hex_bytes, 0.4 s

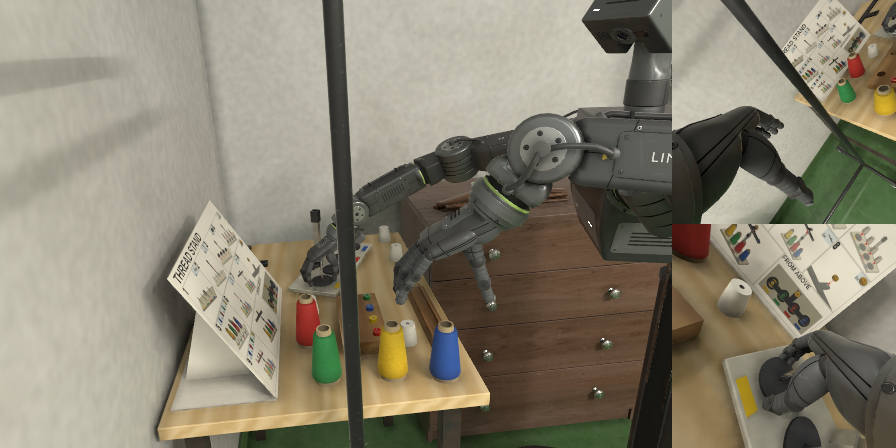R -71 579 1133, -1 100 2, -97 -1 -26, 50, tips 12 7 105, 20 69 106, 5 70 105, -9 35 50, -18 34 46. L 115 288 514, 0 100 0, 97 0 -24, 81, tips 13 10 103, 18 -89 104, 3 -90 105, -11 -90 102, -24 -88 86. Base. Camera 605, -2 35 94, 100 6 0

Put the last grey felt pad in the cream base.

8008008008008008005D07F87A68017FA82F803801834805800800800800800800800800800800800800000800800800800800800800800800800800800800800800800800800
